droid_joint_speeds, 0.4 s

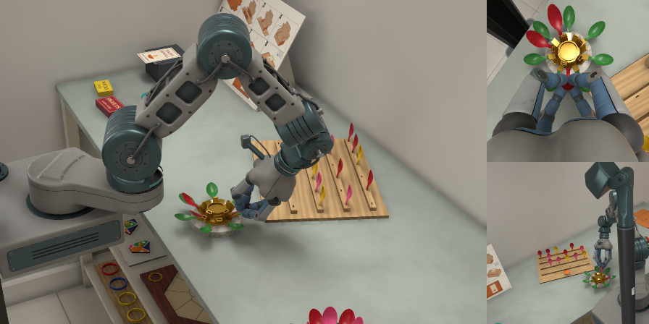R joints 47 -21 34 114 -31 57 9, 429 -119 72, -30 46 -84, 91 -11 -39, 8, tips 0 -13 156, 13 0 156, 0 13 156, -13 0 156. Torso joints 586. Base. Camera -285 -1374 1085, 42 74 -53, 88 -48 1

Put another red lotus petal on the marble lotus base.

[0.01, -0.02, -0.01, 0.04, 0.02, -0.05, -0.02, 1.00, 0.000, 0.020, -0.013, -0.034, -0.003, -0.021, 0.003, -0.029, -0.018, 0.031, -0.003, -0.020, 0.000, 0.000, 0.000, 0.000]
